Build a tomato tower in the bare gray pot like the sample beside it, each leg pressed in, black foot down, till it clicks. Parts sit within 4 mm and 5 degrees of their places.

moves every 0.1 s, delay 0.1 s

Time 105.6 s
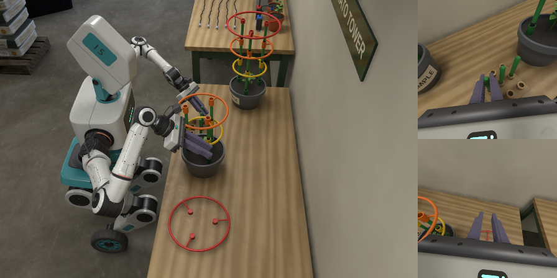C547 R502732447577564499499500400025e421736398 L497814583562569462447501415013e404759663

L500469500
L501459498500501501500
L504455495
Re500501500 L507452491500502500500e516494497
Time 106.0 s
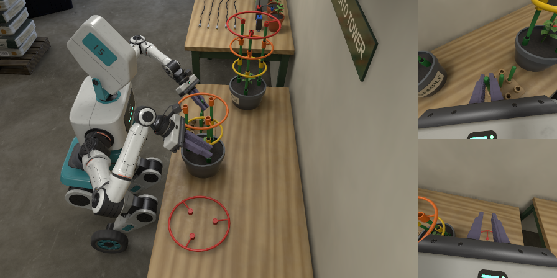C547 R502732447577564499499500400025e421736398 L497800583561569462446500416013e404758664

L510451488500504500500
L512450486500504500500
L512451485499504500500
L512450485500504499500
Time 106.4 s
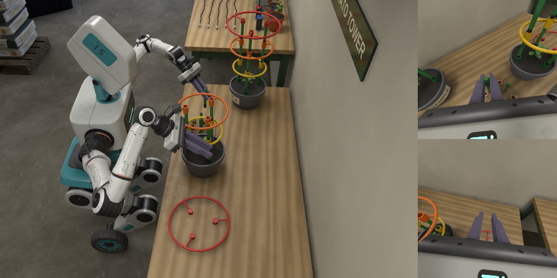C547 R502732447577564499499500400025e421737398 L501778577559569458442500418013e414755661

L513450485500504499500
L513451485500504500500
L512451484500504500500e530479481
L511452481500504499500
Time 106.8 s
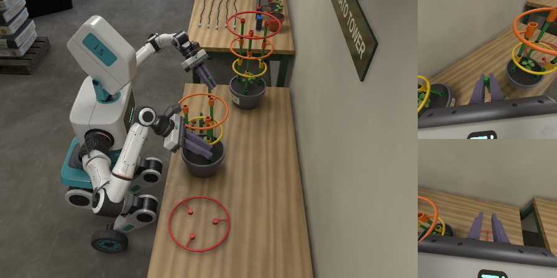C547 R502732447577564499499500400025e421737398 L507757571556570455437500422013e429750654

L511453477500504499500
L511456473499504500500
L509458469499505500500
L507462464500505499500
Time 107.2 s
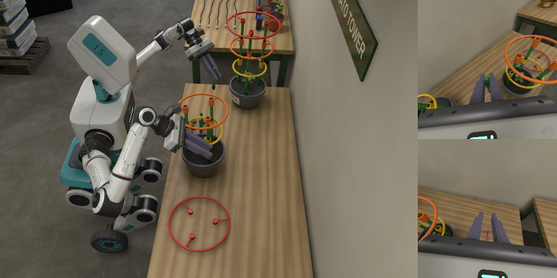C547 R502732447577564499499500400025e421737398 L511737560552570451432499427013e442739643

L506466459500504499500
L505472455500504499500
L503476453500504499500
L501481450499504499500
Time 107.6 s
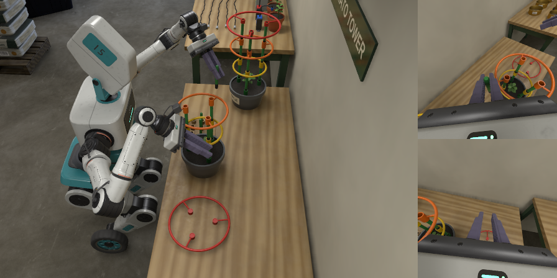C547 R502732447577564499499500400025e421737398 L514723542549570447427500432013e452728627

L500485448499504499500
L499490448499504499500
L498492449500504499500
L498493457500504500500
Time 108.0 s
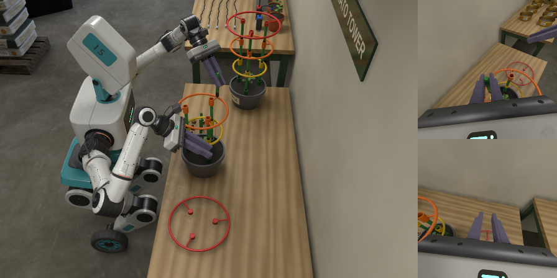C547 R502732447577564499499500400025e421737398 L513717519546569444423500437013e457720609

L498495468499503500500
L500498483
hold
hold
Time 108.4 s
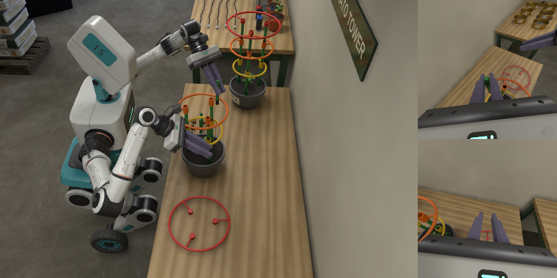C547 R502732447577564499499500400025e421737398 L513715507544569442420500439013e458717598

hold
L492501489
L483503478
L478506471
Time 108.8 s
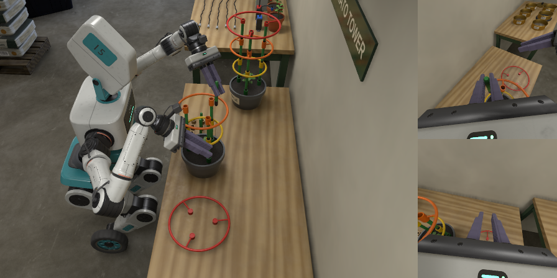C547 R502732447577564499499500400025e421737398 L511716504544569442420500439013e458717597

L480508473
L487511483
L495512493
L500512500
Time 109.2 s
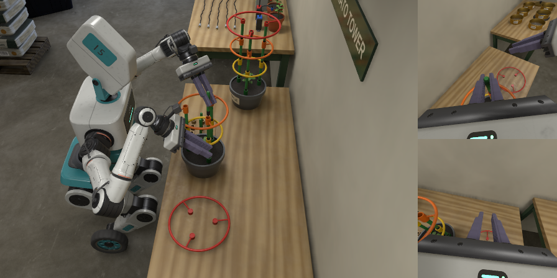C547 R502732447577564499499500400025e421737398 L504719495544569442421500439013e458716593

L500511501
L500511500
L500513500
L500514500
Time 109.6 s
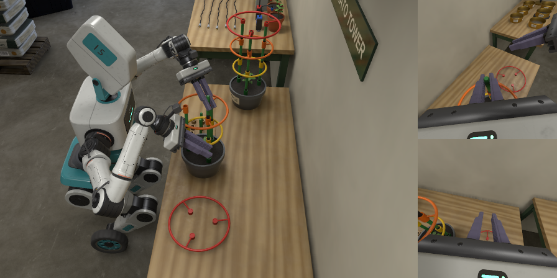C547 R502732447577564499499500400025e421737398 L504725495544569442420500439013e459719595

L500513500
L501518500
L501522500
L502522499
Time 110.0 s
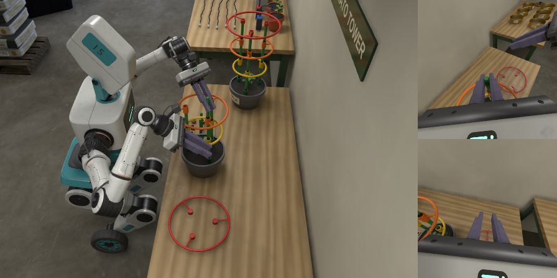C547 R502731447577564499499500400025e421737398 L503726495545567441420500439013e460721597

L502521499
L502516499
L502509499
L502502500
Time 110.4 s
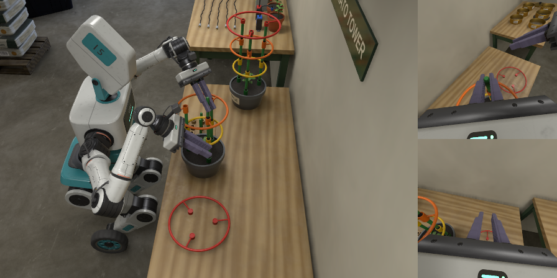C547 R502732447577564499499500400025e421737398 L504726495545567441420500439013e460721597

L501495500
L501494500
hold
hold
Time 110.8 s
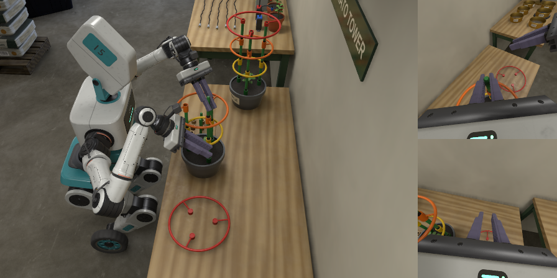C547 R502732447577564499499500400025e421737398 L504725495544569442420500439013e459720595

L500499501
hold
hold
L500503500
L500506500501500500517
